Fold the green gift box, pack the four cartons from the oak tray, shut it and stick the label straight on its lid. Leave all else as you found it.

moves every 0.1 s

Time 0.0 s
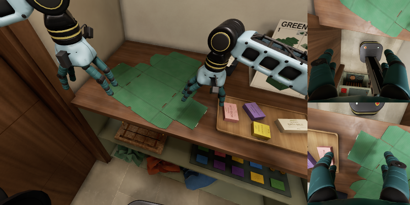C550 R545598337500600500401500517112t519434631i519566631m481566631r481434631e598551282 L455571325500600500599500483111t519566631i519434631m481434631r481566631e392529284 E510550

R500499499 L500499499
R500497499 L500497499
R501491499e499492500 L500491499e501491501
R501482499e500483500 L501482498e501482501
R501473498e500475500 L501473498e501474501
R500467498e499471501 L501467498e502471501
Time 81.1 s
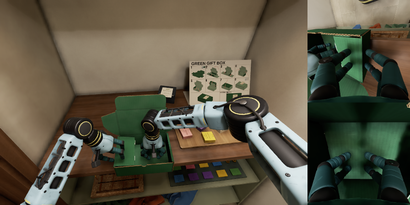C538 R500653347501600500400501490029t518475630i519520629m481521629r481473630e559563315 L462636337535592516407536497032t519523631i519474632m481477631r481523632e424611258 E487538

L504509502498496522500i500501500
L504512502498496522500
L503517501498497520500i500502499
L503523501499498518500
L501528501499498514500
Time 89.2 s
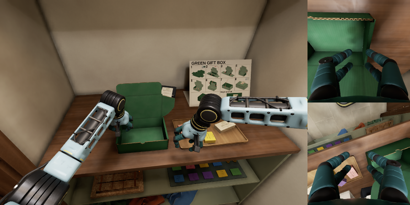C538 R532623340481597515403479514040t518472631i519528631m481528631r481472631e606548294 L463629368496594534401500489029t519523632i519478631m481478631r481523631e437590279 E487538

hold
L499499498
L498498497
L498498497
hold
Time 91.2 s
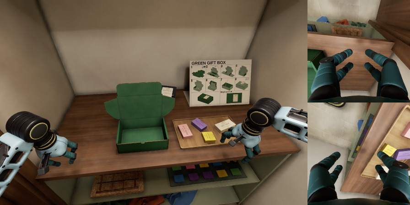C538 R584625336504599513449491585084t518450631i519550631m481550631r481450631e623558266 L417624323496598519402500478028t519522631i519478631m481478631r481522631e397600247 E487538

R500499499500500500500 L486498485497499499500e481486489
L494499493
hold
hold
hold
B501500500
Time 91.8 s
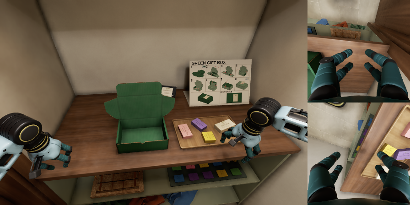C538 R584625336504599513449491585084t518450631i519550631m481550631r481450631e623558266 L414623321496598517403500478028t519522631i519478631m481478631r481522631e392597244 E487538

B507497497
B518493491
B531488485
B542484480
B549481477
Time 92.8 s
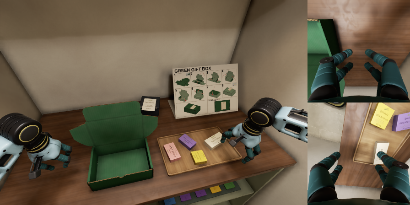C538 R584625335504599513449491585084t518450631i519550631m481550631r481450631e623558265 L414623320496599517403500478028t519522631i519478631m481478631r481522631e392597244 E487538

hold
hold
hold
hold
hold
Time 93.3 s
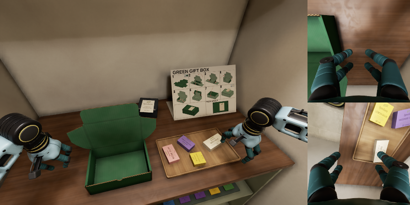C538 R584624336504599514449490585084t518450631i519550631m481550631r481450631e623559266 L414623321496598517403500478028t519522631i519478631m481478631r481522631e392597245 E487538

hold
hold
hold
R497502508499500500500
R494506521497500501500
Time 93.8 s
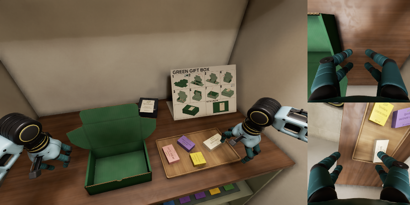C538 R584625336504599513449491585084t518450631i519550631m481550631r481450631e623558266 L414623321496598517403500478028t519522631i519478631m481478631r481522631e392597244 E487538

R490511538494499502500
R487515549493499502500
R486518555492499502500
R485520554493500502500
R488519540496500502500
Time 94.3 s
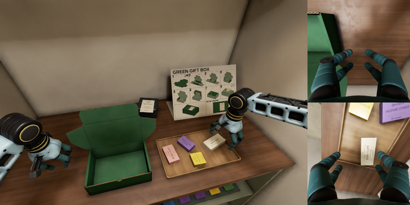C538 R579632356501600502448499586084t518450631i519550631m481550631r481450631e610554289 L414623321496598517403500478028t519522631i519478631m481478631r481522631e392597244 E487538

R492517522
R497512507
R500505500501500500500e495499504
R501501499
hold
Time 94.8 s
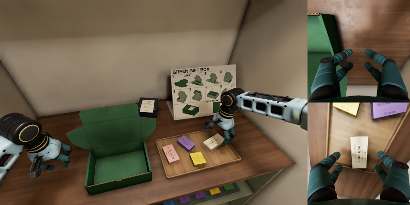C538 R577637362500600500448500586084t518450631i519550631m481550631r481450631e605555295 L414623320496598517403500478028t519522631i519478631m481478631r481522631e392597244 E487538

hold
hold
R500508500t500511500i500488500m500489500r500511500
R500517500
R500524500t500511500i500489500m500489500r500511500
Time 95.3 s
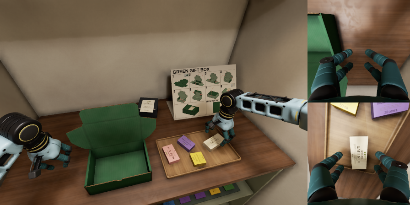C538 R577639362500600500448500586069t518458632i519543631m481544632r481457632e604555296 L414623321496598517403500478028t519522631i519478631m481478631r481522631e392597244 E487538

R500526500t500511500i500489500m500489500r500511500
R500526500t500510500i500489500m500489500r500511500
R500524500t500502499i500495499m500496499r500504499
R500517500t500507498i500488498m500488498r500512498
Rt500512497i500482496m500482496r500517496
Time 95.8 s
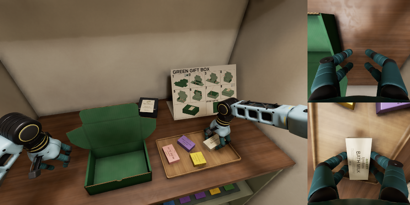C538 R577649363500600500448500586048t518468631i519532631m481532631r481468631e601560298 L414623320496598517403500478028t519522631i519478631m481478631r481522631e392597244 E487538

Rt500514497i500479495m500480495r500520495
Rm500482496
hold
R500499499
R500490499
R498478498500499500500
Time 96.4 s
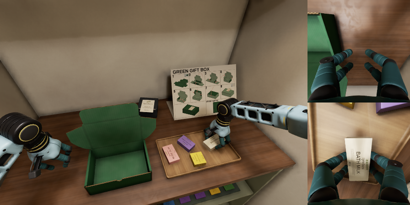C538 R577649363500600500448500586045t518470630i519530631m481530631r481469631e601560298 L414623320496599517403500478028t519522631i519478631m481478631r481522631e392597244 E487538

R486465493500495500500e506484495 Le501500501
R472459487500490500500e504482497
R454465481500484500500e499485501
R443475478499480500500e492490507
R436484476499478500500e486491511
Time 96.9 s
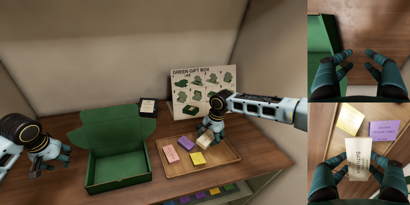C538 R562636357500600500433500574045t518470630i519530631m481530631r481469631e603554297 L414624321496599517403500478028t519522631i519478631m481478631r481522631e392597244 E487538

R434487475499477500500e482492514
R435488474500477500500e477493517
R435488474500476500500e474493518
R435489474500476501500e472494518
R434489474499477501500e466496520
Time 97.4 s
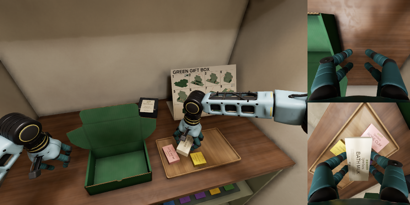C538 R537631348501600501413500550045t518470630i519530631m481530631r481469631e594550303 L414623320496599517403500478028t519522631i519478631m481478631r481522631e392597244 E487538

R434491476499478501500e461495520
R433493478499479500500
R432495481500480500500
R432497482500482501500
R432498483500483501500
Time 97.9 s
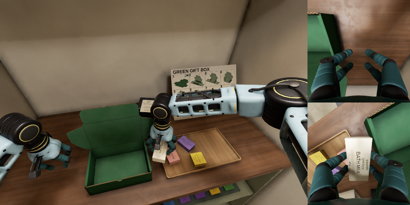C538 R506629338501600500402501519045t518470630i519530631m481530631r481469631e575549311 L414623320496599517403500478028t519522631i519478631m481478631r481522631e393597244 E487538

R432500484500483501500e441506510
R431500484500482501500e438506506
R431499484500482501500e437506501
R432499484500482501500e439509496
R433500485501483501500e437511491
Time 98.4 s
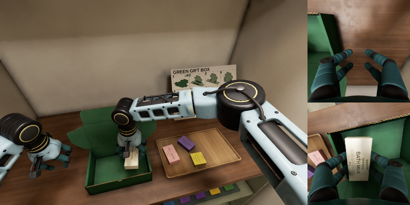C538 R477629332501600499400501493045t518470630i519530631m481530631r481469631e550552313 L414624320496599517403500478028t519522631i519478631m481478631r481522631e393597244 E487538

R435507485501484501500e438517486
R441517487501485501500e439523481
R458536490501489501500e452530481
R477550495e469532483
R493548498501498502500
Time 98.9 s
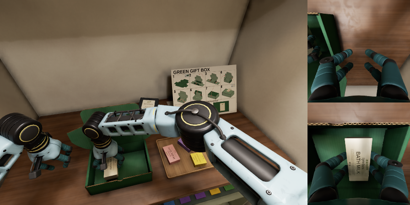C538 R457642328501600499403501477045t518470630i519530631m481530631r481469631e527562307 L415624320496598517403500478028t519522631i519478631m481478631r481522631e393597244 E487538

R500536500
R502522501
R503514501
R502510500
R502508500
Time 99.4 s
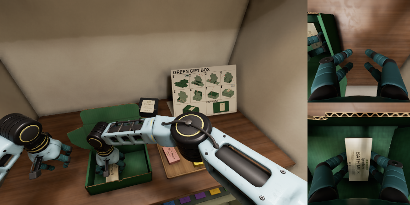C538 R457650328500600500403500476045t518470630i519530631m481530631r481469631e525569304 L414624320496599517403500478028t519522631i519478631m481478631r481522631e393597244 E487538

hold
hold
hold
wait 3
L503499500
hold
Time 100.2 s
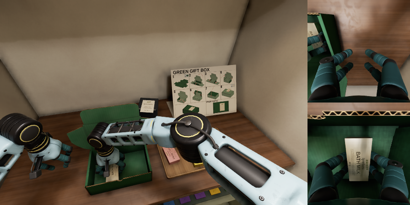C538 R457651328500600500403500476045t518470630i519530631m481530631r481469630e525569305 L415624321496598517403500478028t519522631i519478631m481478631r481522631e393597244 E487538

hold
hold
hold
R501499499
hold
hold
hold
L501499499
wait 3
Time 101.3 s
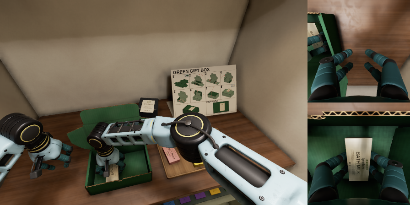C538 R457651328500600500403500476045t518470630i519530631m481530631r481469630e525569304 L415624321496599517403500478028t519522631i519478631m481478631r481522631e393597244 E487538

Rt500508498i500486497m500487497r500513497
Rt500502500i500496500m500496500r500504500
Rt500499500i500501500m500501500r500499500
Rt500497500i500504500m500504500r500497500
Rt500495500i500506500m500506500r500495500
Rt500481500i500519500m500519500r500481500
Rm500518500
Rt500487500m500514500r500486500
